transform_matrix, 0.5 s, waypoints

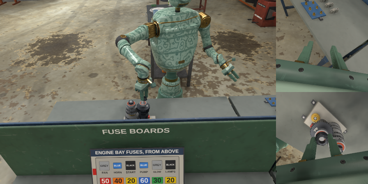R 490 -486 265, 0 0 -100, 51 -86 0, 29. L 430 333 127, 74 36 -57, 45 -89 2, 45. Base. Camera 1369 -845 1018, -75 27 -60, 38 93 -5
right matrix: 0.863 0.506 0.001 0.490 0.506 -0.863 0.005 -0.486 0.003 -0.004 -1.000 0.265; gripper: 0.029
left matrix: 0.505 0.449 0.737 0.430 0.274 -0.893 0.357 0.333 0.819 0.021 -0.574 0.127; gripper: 0.045
base: 0.000 0.000 0.000

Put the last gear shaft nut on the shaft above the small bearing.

right matrix: 0.865 0.501 0.004 0.484 0.501 -0.865 0.000 -0.488 0.004 0.002 -1.000 0.259; gripper: 0.019
left matrix: 0.505 0.450 0.737 0.430 0.274 -0.893 0.357 0.333 0.819 0.022 -0.574 0.127
